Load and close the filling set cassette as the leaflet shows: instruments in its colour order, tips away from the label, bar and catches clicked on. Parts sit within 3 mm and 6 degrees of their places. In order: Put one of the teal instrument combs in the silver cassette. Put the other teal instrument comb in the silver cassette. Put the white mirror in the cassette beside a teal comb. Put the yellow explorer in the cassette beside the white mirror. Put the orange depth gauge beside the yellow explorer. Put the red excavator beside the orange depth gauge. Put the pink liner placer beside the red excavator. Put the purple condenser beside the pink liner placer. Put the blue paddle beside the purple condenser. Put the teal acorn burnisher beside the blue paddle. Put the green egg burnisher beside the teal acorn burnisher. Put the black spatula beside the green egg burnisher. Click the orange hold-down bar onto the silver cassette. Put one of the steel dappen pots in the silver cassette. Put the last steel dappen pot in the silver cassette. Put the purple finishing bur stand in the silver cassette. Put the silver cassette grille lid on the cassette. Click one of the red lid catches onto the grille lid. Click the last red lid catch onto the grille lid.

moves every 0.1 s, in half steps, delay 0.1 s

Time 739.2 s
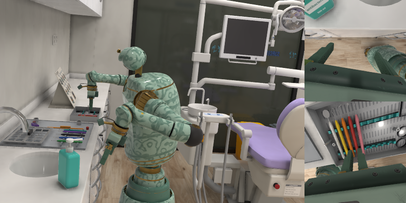C511 R406632800499600500493500600013e469585836 L461632580466594504514500599110e550600581

R502498391
R502500391499500498500
R501500390
R501500390e401482459
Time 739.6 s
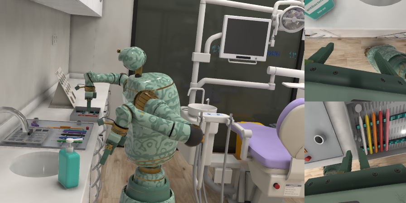C511 R406631778499600501493499600019e453582833 L461632580466594504514500599110e550600581

R503500389
R501498390
R501500390
R501498390
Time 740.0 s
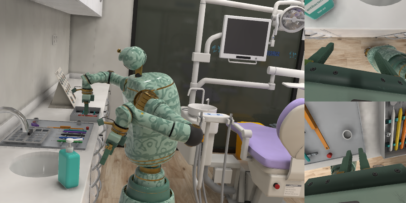C511 R407631755500600501493499600019e431579822 L461632580466594504514501599110e550599581

R502498391
R501498390
R499500391
R501500390
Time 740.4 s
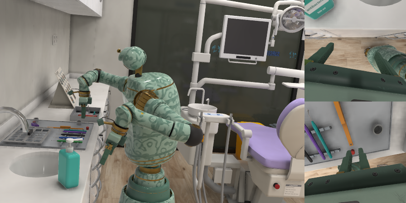C511 R407631732500600501493499600019e413575803 L461632580466594504514501599110e550599581

R501500390498502501500
R502502394
R500516418
R501530448
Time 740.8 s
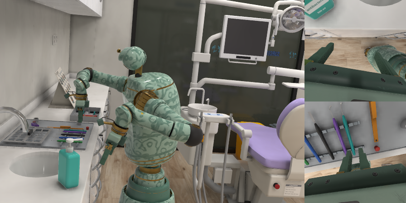C511 R407631709500600501494499600019e402572781 L461632580466594504514500599110e550599581

R500524477
hold
R501500497
hold
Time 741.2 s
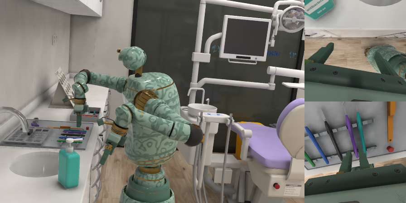C511 R407635702500600500494500600019e400575774 L461632580466594504514500599110e550599581

R500504500
R498520501
R498536501
R499540498
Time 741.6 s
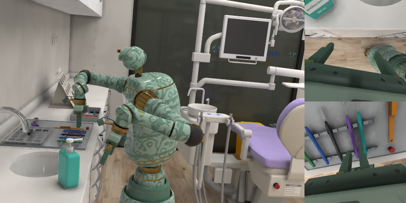C511 R407637702500600500494500600019e400576774 L461632580466594504514500599110e550599581

R500532500
R500520500
hold
hold
